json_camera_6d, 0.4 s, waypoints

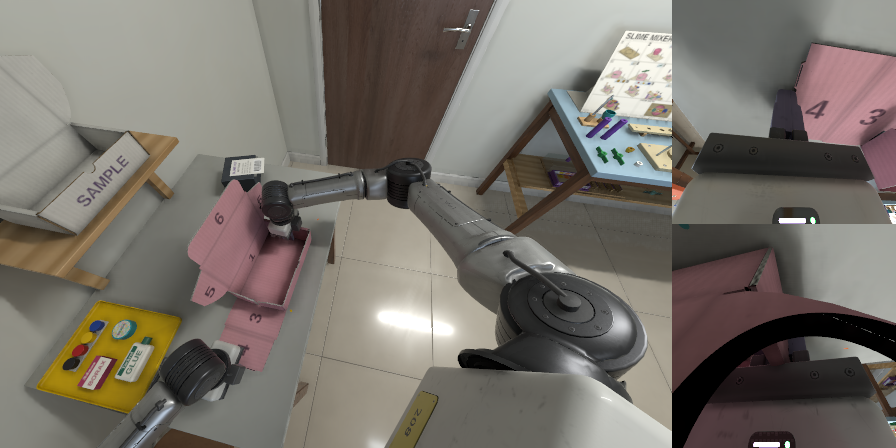R -149 30 710, 0 52 85, 25 -83 50, 13. L -243 340 529, 0 53 85, 25 -82 51, 0. Base. Camera 641, 0 -52 -85
{"right": {"position": [-0.149, 0.030, 0.710], "rotation": [-0.968, -0.214, 0.132, 0.251, -0.827, 0.504], "gripper": 0.013}, "left": {"position": [-0.243, 0.340, 0.529], "rotation": [-0.969, -0.212, 0.130, 0.249, -0.822, 0.512], "gripper": 0.000}, "base": [0.000, 0.000, 0.000]}

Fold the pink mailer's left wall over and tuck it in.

{"right": {"position": [-0.147, 0.034, 0.715], "rotation": [-0.967, -0.216, 0.137, 0.256, -0.825, 0.504], "gripper": 0.012}, "left": {"position": [-0.240, 0.329, 0.519], "rotation": [-0.969, -0.210, 0.133, 0.242, -0.915, 0.322], "gripper": 0.000}, "base": [0.000, 0.000, 0.000]}
